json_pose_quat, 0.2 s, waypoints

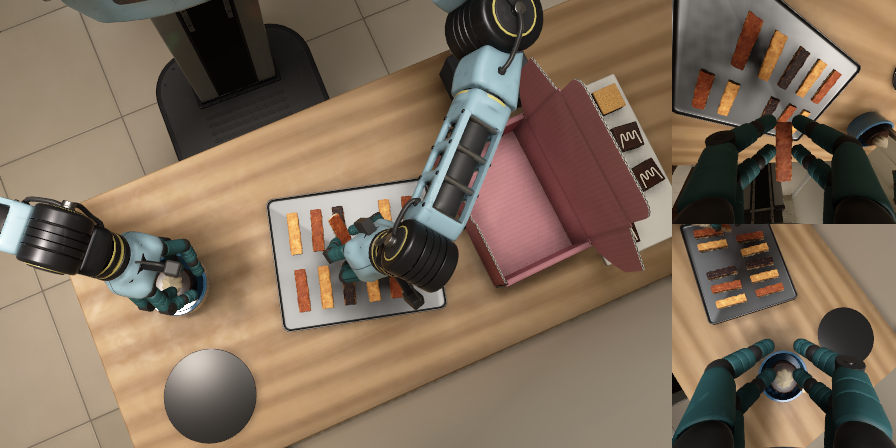R 458 -165 150, 32 35 -88, 84 -54 9, 19, tips 19 -17 131, 19 18 131, -19 18 131, -19 -17 131. L 499 78 118, -24 -24 -94, 28 -95 17, 15, tips 19 16 131, 19 -16 131, -19 -16 131, -19 16 131. Base. Camera 572 14 1060, -12 6 -99, 36 93 1
{"right": {"position": [0.458, -0.165, 0.150], "rotation": [0.077, -0.846, -0.475, -0.230], "gripper": 0.019, "thumb": [0.019, -0.017, 0.131], "index": [0.019, 0.018, 0.131], "middle": [-0.019, 0.018, 0.131], "ring": [-0.019, -0.017, 0.131]}, "left": {"position": [0.499, 0.078, 0.118], "rotation": [0.107, 0.976, 0.127, -0.139], "gripper": 0.015, "thumb": [0.019, 0.016, 0.131], "index": [0.019, -0.016, 0.131], "middle": [-0.019, -0.016, 0.131], "ring": [-0.019, 0.016, 0.131]}, "base": [0.000, 0.000, 0.000]}

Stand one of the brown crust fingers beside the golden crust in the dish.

{"right": {"position": [0.435, -0.105, 0.170], "rotation": [0.082, -0.727, -0.631, -0.258], "thumb": [0.019, -0.018, 0.131], "middle": [-0.019, 0.019, 0.131], "ring": [-0.019, -0.018, 0.131]}, "left": {"position": [0.477, 0.057, 0.130], "rotation": [0.103, 0.952, 0.182, -0.221], "gripper": 0.016, "index": [0.019, -0.016, 0.132], "middle": [-0.019, -0.013, 0.130], "ring": [-0.019, 0.013, 0.130]}}
